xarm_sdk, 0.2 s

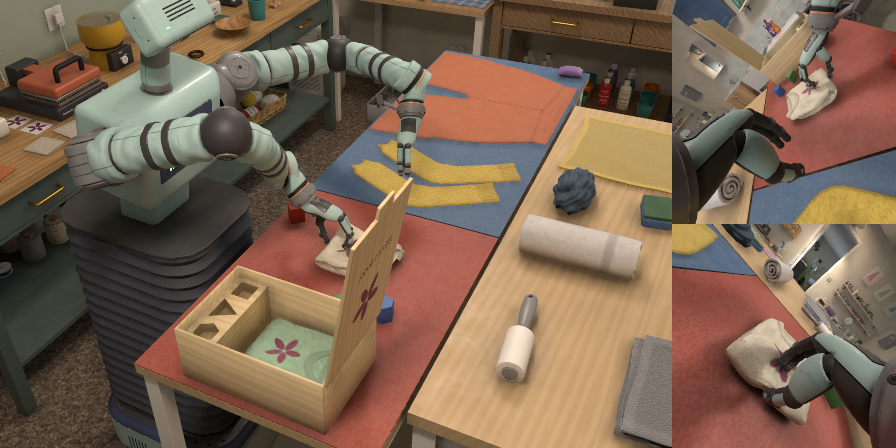R 455 47 37, 16 1 -99, 99 2 16, 36, tips 13 15 104, 18 64 106, 4 63 105. L 518 269 121, 3 -8 -100, -37 93 -9, 34, tips 13 -16 104, 18 -63 105, 3 -63 105. Base. Camera 1076 -1083 1004, -39 71 -58, 89 46 -3
right.set_servo_cartesian([455.0, 46.9, 36.8, 170.9, -0.2, 91.2])
right.set_gripper_position(380)
right.move_thumb(12.9, 15.0, 104.3)
right.move_index(17.8, 63.8, 105.5)
right.move_middle(3.8, 63.5, 105.1)
left.set_servo_cartesian([518.3, 269.5, 121.1, -175.0, 0.1, -158.4])
left.set_gripper_position(359)
left.move_thumb(12.5, -16.1, 104.4)
left.move_index(17.9, -62.5, 105.2)
left.move_middle(3.0, -63.0, 105.2)
base.move(0.0, 0.0, 0.0)

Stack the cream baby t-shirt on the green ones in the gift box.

right.set_servo_cartesian([454.0, 43.9, 54.3, 171.5, -0.2, 94.2])
right.set_gripper_position(378)
right.move_thumb(13.0, 15.1, 104.3)
right.move_middle(3.8, 63.3, 105.1)
left.set_servo_cartesian([512.6, 254.3, 120.4, -174.3, 0.2, -154.4])
left.set_gripper_position(383)
left.move_thumb(12.6, -14.7, 104.4)
left.move_index(17.9, -63.6, 105.1)
left.move_middle(3.0, -64.0, 105.2)
